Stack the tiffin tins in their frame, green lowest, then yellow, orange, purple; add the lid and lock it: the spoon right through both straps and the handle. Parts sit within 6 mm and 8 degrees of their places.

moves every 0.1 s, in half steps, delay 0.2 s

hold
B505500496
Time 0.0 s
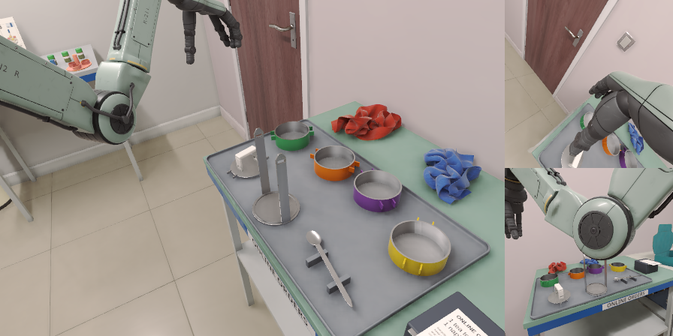C538 R464571478500600500570500572115t519487648i527625649m505626650r484626645e420570394

B515500487
B524500479
B525500478
B515500486
hold
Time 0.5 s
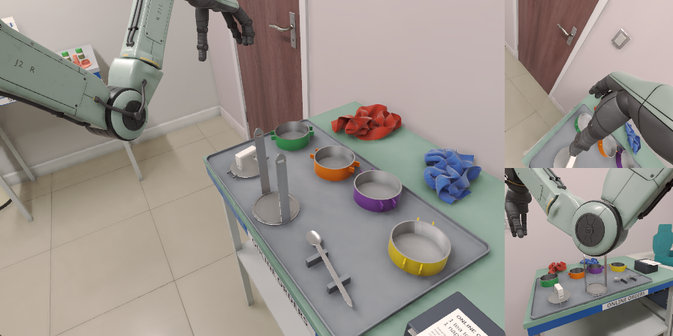C538 R475570479500600500573499569115t519487648i527625649m505626650r484626645e426570396

hold
hold
hold
hold
hold
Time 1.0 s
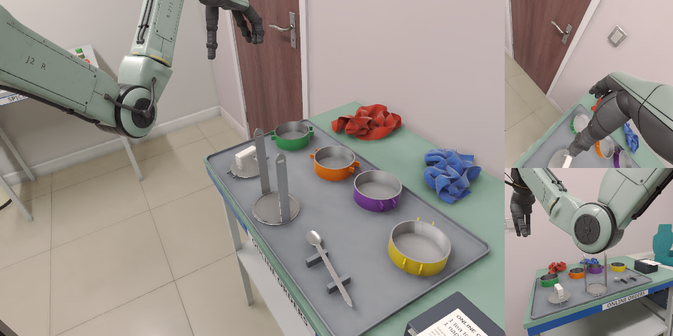C538 R479570478500600500574499567115t519487648i527625649m505626650r484626645e431570398

hold
hold
hold
R508494500500496500500t500501500i500499500m500499500r500499500
R518494501500488500500t500503501
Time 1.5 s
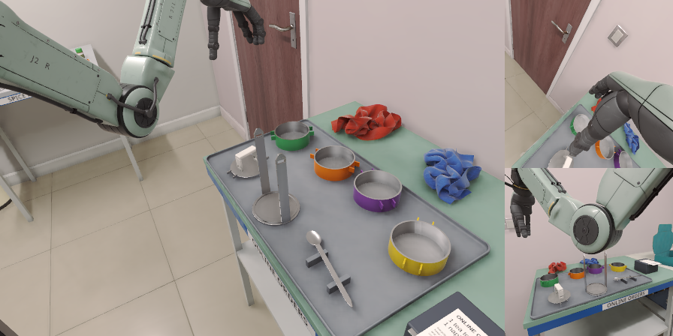C538 R480570479500600500574500567115t519487648i527625649m505626650r484626645e431570398

R529514494500478500500t500501500
R538542491500470500500
R545562489500466500500t500499500
R548574489501462501500
R549582491501462501500
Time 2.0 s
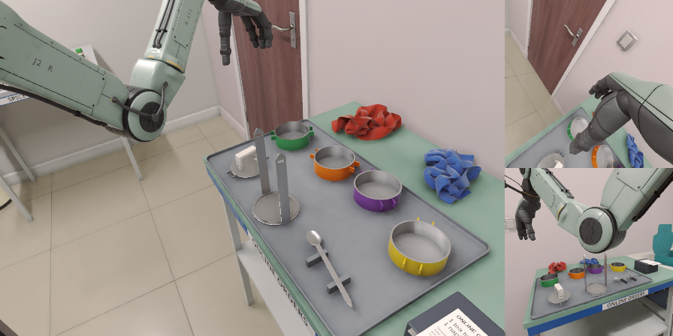C538 R487576478500600500560500580115t519489648i527624649m505625650r484625645e435570395

R549588491500464500500
R548590489501464499500
R548592489503462500500
R546594491501464501500
R545594492501466499500
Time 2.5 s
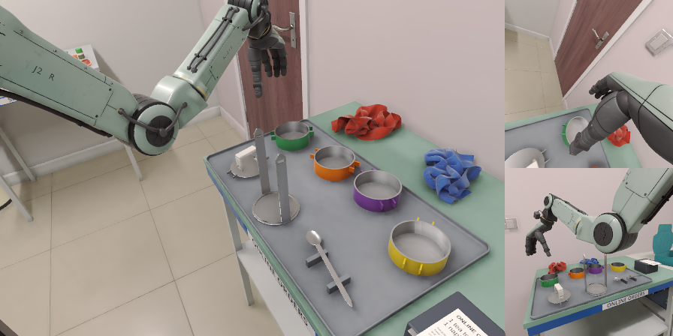C538 R500599475500600499527501596115t519488648i527624649m505625650r484625645e442572386

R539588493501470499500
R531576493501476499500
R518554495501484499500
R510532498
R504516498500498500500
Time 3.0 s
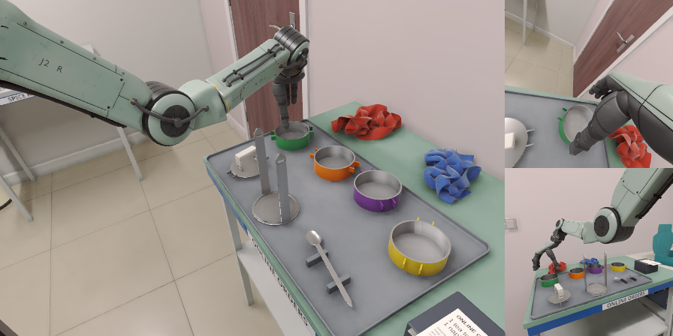C538 R511623473500600499499501600115t519488648i527624649m505625650r484625645e451567386

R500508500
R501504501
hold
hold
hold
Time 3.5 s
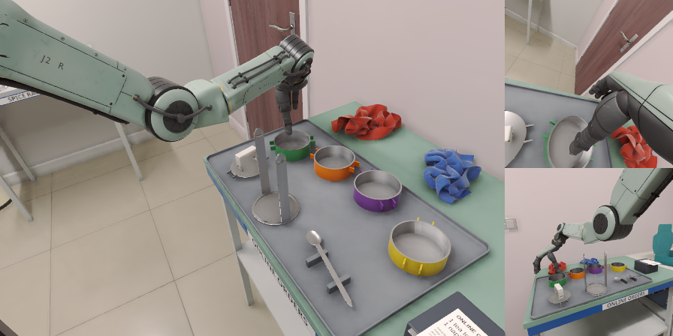C538 R512626473500600499497501600115t519488648i527624649m505625650r484625645e453566386

R499496483
R499492469500498500500
R500492462
R500496465500498500500
R500502476
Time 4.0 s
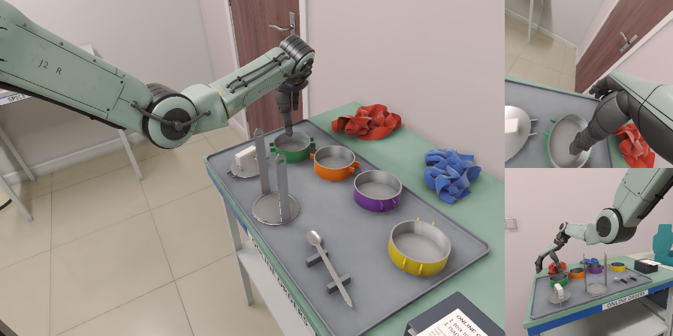C538 R511625469500600500496500600115t519488648i527624649m505625650r484625645e452568384

R499508489
R500506497
R500504500
hold
R500500500
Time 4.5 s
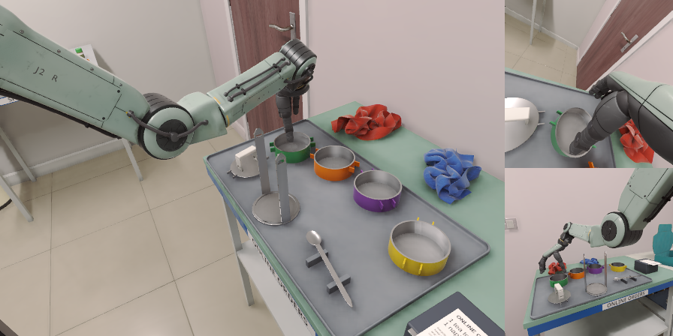C538 R511626464500600500496500600115t519488648i527624649m505625650r484625645e451571380

hold
hold
R499494483
R497490468500498500500
R497496468
R499504477
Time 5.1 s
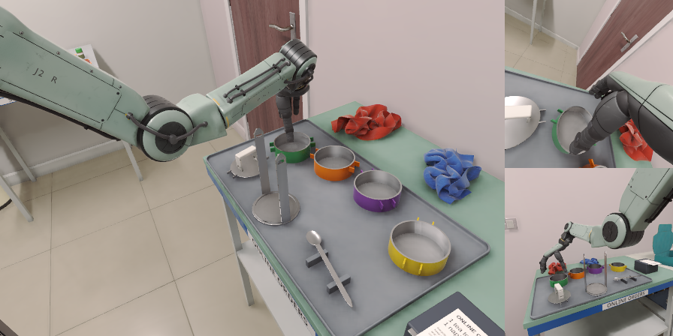C538 R511625462500600500496500600115t519488648i527624649m505625650r484625645e450571379

R498508490
R499508499
hold
hold
hold
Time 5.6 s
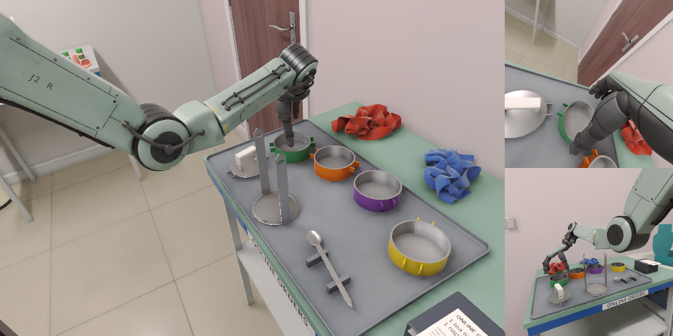C538 R511626458500600500495500600115t519488648i527624649m505625650r484625645e449574376

hold
R500516500
R500534500
R500542500
R500540500
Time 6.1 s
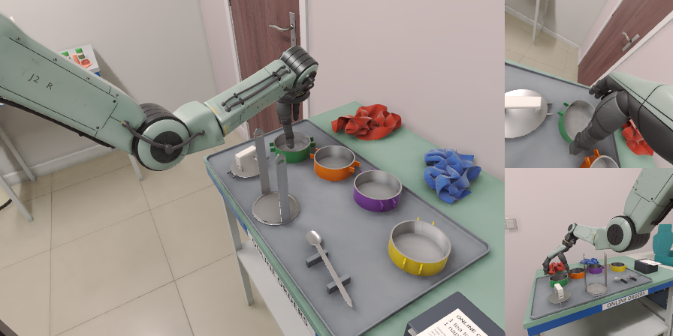C538 R511629458500600499495501600115t519488648i527624649m505625650r484625645e449574376

R500530500
R500518500
R500508500
hold
hold
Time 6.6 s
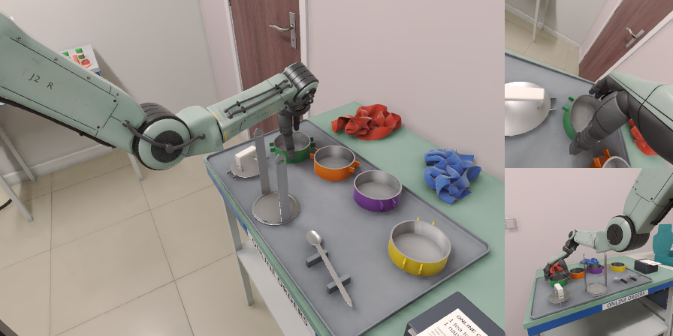C538 R511637458500600500495500600115t519488648i527624649m505625650r484625645e449573376

hold
R500502500t500506501i500494501m500497500r500497500
R500504500t500508501i500492501m500495500r500495500
Rm500495500r500495500
Rt500504500i500496500m500495500r500495500
R500500500t500499500i500501500m500495500r500495500
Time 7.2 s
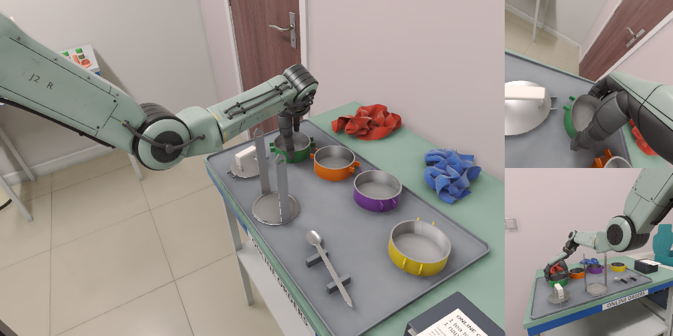C538 R511638458500600500495500600105t520495649i527617650m505621650r484621645e449574376

Rt500505501i500498500m500499500r500494500
Rt500517502i500492501m500497500
Rt500529502i500485502m500494501
Rt500530501i499485502m500491501r500495500
Ri499483502m500490501
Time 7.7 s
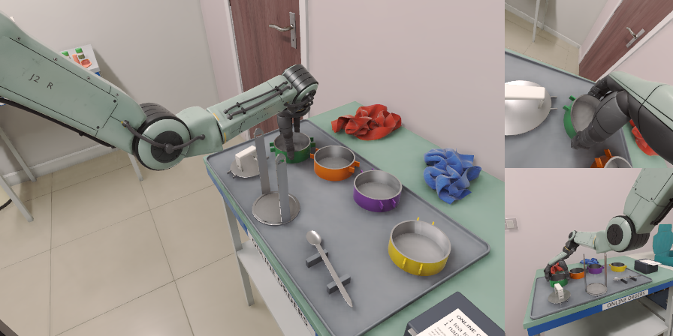C538 R511638458500600500495500600101t520497649i527615650m505619650r484615645e449574376

Rm500490500
Rr501494501
Ri500484501
hold
R500496500
R500480500
R500460500m501491500r500496500
R500434497500510500500
R498414493500520500500
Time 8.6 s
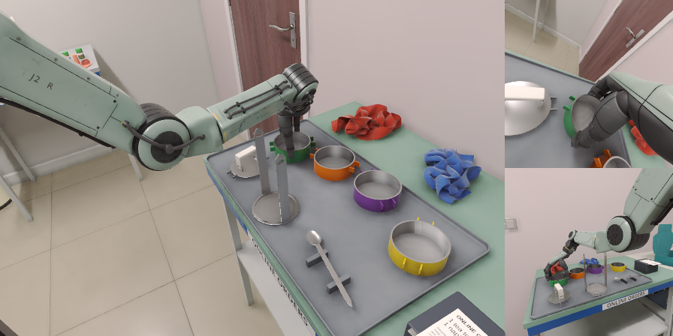C538 R511636458500600500495500600099t520498649i527614650m505618650r484614646e449574376

R497410489500526500500
R495420485500532500500
R495426479500534500500
R493428472501534501500
R491430465500534503500
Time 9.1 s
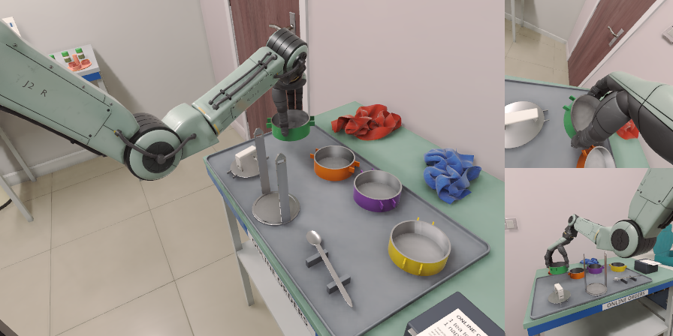C538 R510615455501600500515500599099t520498649i528614650m505618650r484614645e444577373

R491436459499536501500
R489440455499536499500
R486444450497534500500
R488448445499534501500t498529500r501495501
R486452441499534501500
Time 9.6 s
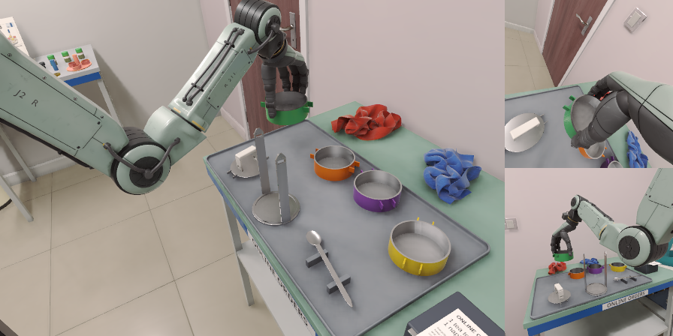C538 R508596445500600501547499588099t520498649i528614650m505618650r484614645e438581369

R484458437499534501500
R484464434499534501500
R484470431497534500500t500529501r500496500
R484476429497534500500
R482484424499534501500
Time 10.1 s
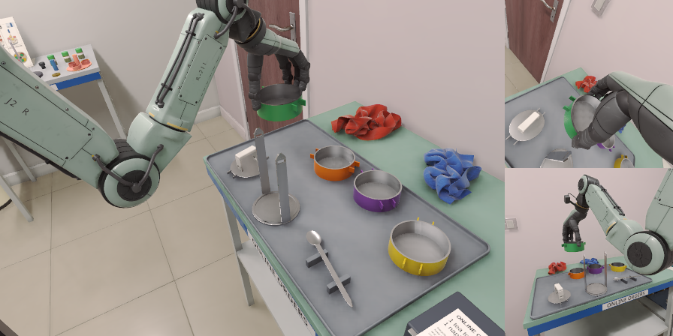C538 R503583429500600502574499568099t519498649i528614650m505618650r484614646e434584365

R481492423499532501500
R484506431497526500500
R488518443497516500500
R493520464497508500500
R496518483
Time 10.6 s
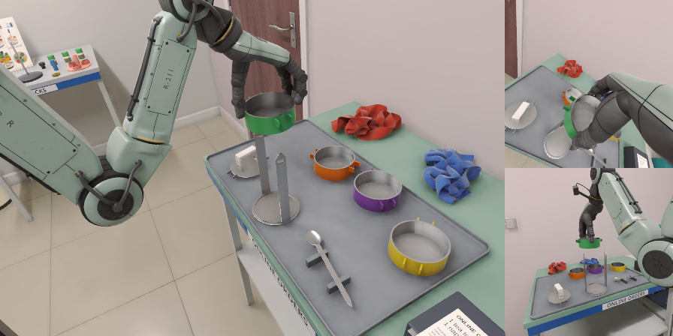C538 R498580409501600502591499542099t519498649i528614650m505618650r484614645e426588358

R500512494499500501500
R500508500
R500502500t501529501i499485501r501495500
hold
hold
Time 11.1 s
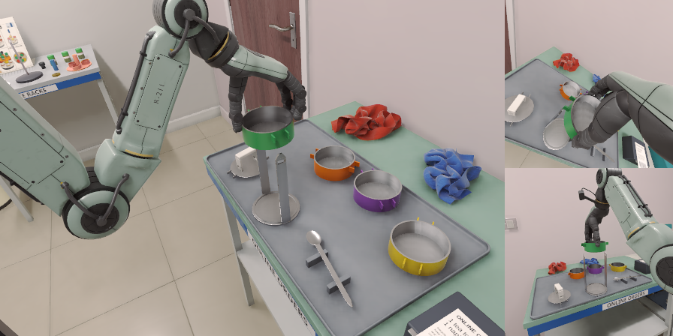C538 R497584403500600501592499539099t519498649i528614650m505618650r484614645e422590354

R500500500
hold
R499502501499502499500
R499504501
R499506501499502501500
R500506500
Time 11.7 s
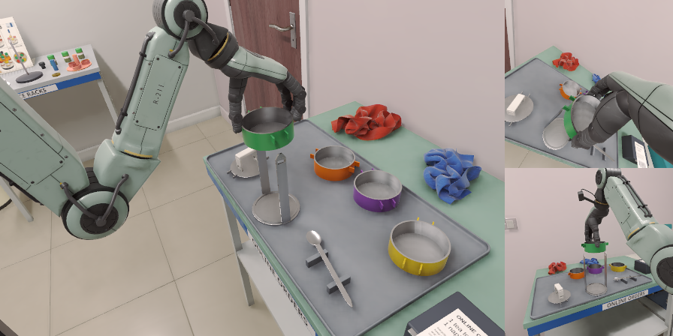C538 R497585403501600500593499538099t520498649i527614650m505618650r484614645e422590354

R501508501500500500500
R500508500
R500504500
hold
R500500500
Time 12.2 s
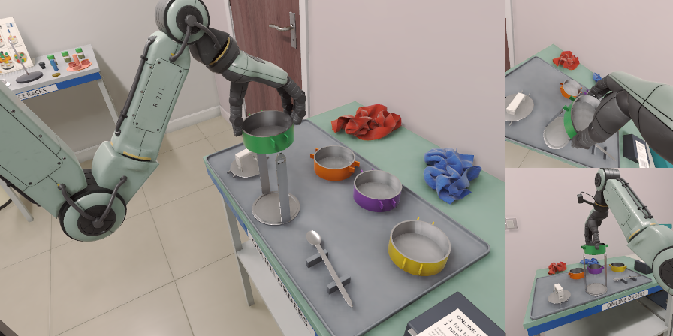C538 R497587404500600500593500538099t520498649i527614650m505618650r484614645e421590354

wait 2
R497500500
R497502500
R500506500
R500510500
R500516500
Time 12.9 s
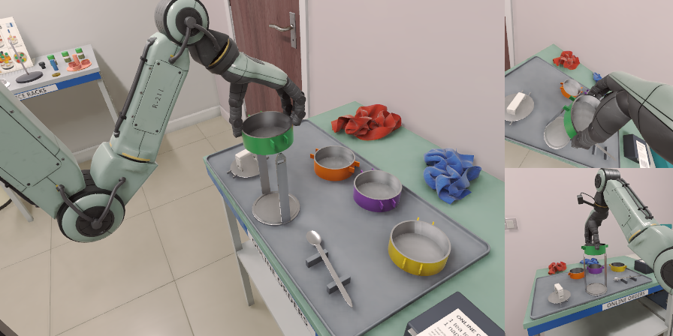C538 R497587404500600500593500538099t520498649i527614650m505618650r484614645e420590353

R500518500
R500518500
R500520500
R499520499
R500518500
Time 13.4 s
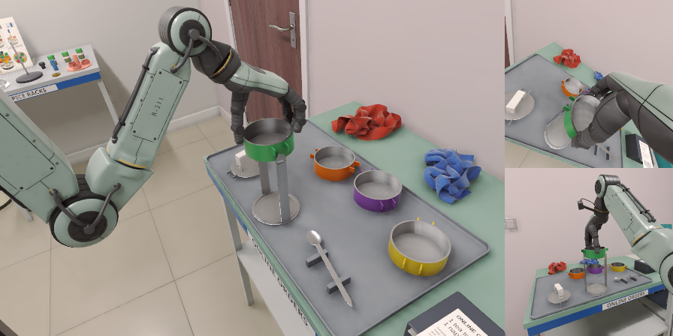C538 R497592404500600500593500538099t520498649i527614650m505618650r484614645e417591351

R500510500
hold
hold
R500514500
R500534500
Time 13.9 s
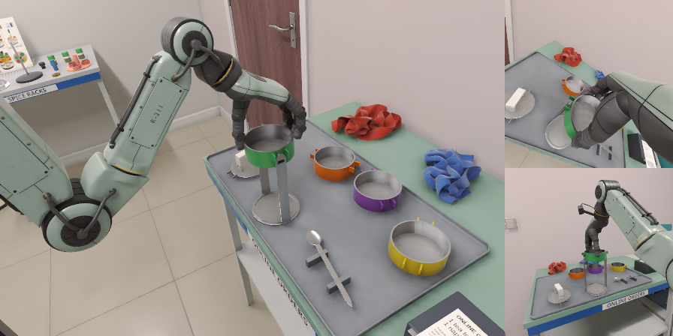C538 R497595404500600500593500537099t520498649i527614650m505618650r484614645e415591350

R499556501
R499572501
R499584499t502529501i498485501r500495501
R499586499
R500586500
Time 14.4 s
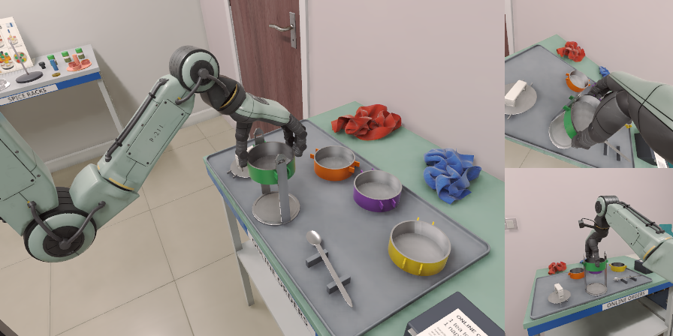C538 R497610404500600500593500538099t520498649i527614650m505618650r484614645e409592346

R500584500
R499570499
R499552499t499529501r501496500
R500534500
R500522500
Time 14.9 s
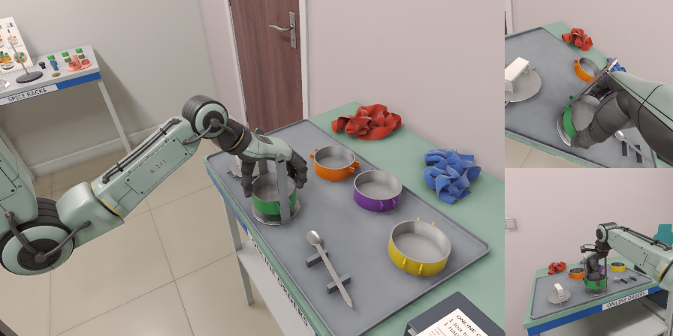C538 R497631404500600500593500538099t521498649i527614650m505618650r484613646e402593341

R500512500
R500508500
hold
Rt498529501i500485502
R500502500
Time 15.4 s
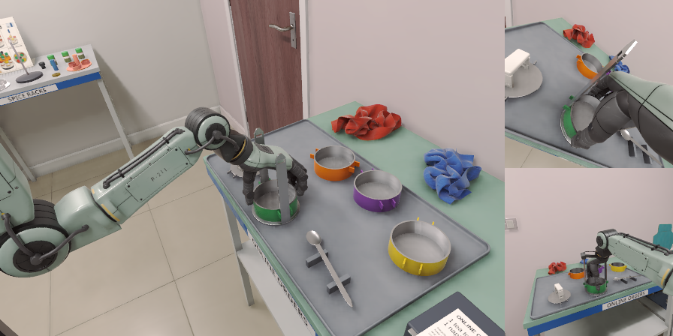C538 R497636404500600500593500538099t521498649i527614650m505618650r484614645e401593340

hold
Rt499522501i499488501m501494500r501496500
R500500500t500507501i500496500m500498500r500499500
Rt501500500i500501500m500501500r500501500
R500498500t500499500
Ri500501500m500501500r500501500
Rt500500501m500501500r500501500
Rt500498500i500503500m500503500r500503500
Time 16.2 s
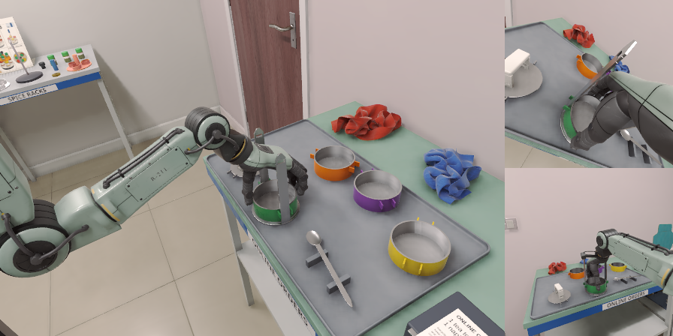C538 R497636404500600500593500537104t520495649i527616650m505620650r484615645e401593340

Rt500494499i499504500m500506500r500508500
Rm500505500r500508500
Ri500504499m500502500r500506500
Rm500499500
R500496500t499499500i501503500m500499500
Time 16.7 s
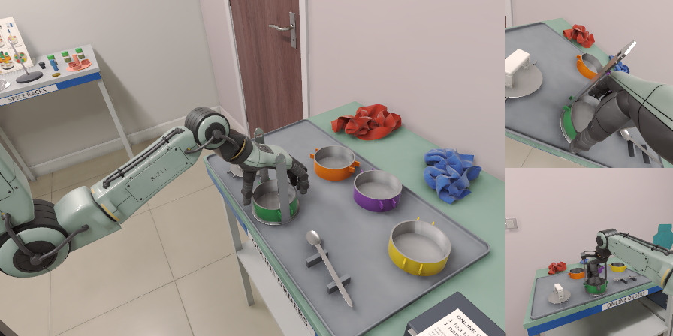C538 R497636404500600500593500538114t520489648i527620650m505625650r484623645e401593340

R500478500
R500454500
R501426499501504501500
R507406495501510501500
R515398492500518500500
